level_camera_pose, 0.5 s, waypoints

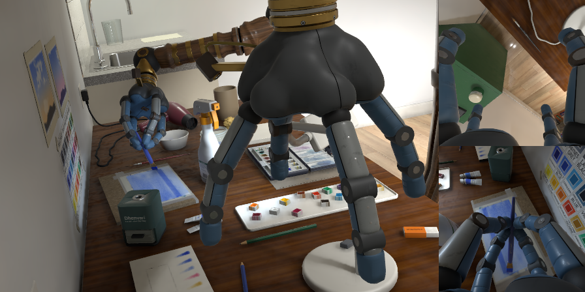R -252 400 1208, -4 61 -79, -72 53 45, 8, tips 0 -14 177, 14 2 177, 2 14 177, -14 -2 176. L 69 237 448, 0 100 0, -22 0 97, 195, tips 0 110 179, 110 0 179, 0 -110 179, -110 0 179. Base. Camera 526, -4 34 94, 99 12 0
R437600552496561421428553545008t500500500i500500500m500500500r500500500 L517559362500600500478500597195t500500500i500500500m500500500r500500500 B500500500

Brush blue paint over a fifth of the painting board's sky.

R439601545495561421428553545000t504518488i475485481m484475483r521516486 L517559362500600500477500597195
